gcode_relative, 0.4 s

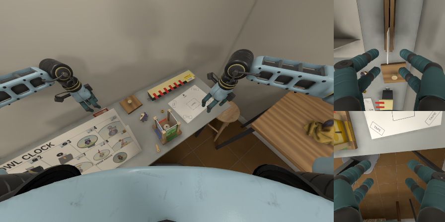R 412 -219 225, 0 0 -100, 49 -87 0, 60, tips 19 -38 131, 19 38 131, -19 38 131, -19 -38 131. L 437 384 181, 0 -1 -100, 82 57 0, 34, tips 19 25 131, 19 -25 131, -19 -25 131, -19 25 131. Base. Head 0 60. Camera 120 1 670, 50 0 -87, 0 -100 0

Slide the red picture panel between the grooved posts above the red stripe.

T1 G91 G1 X0.0 Y0.0 Z0.0 A0.0 B0.0 C0.0 S60.6
T2 G91 G1 X-0.1 Y0.3 Z-2.6 A0.0 B0.0 C0.0 S34.3
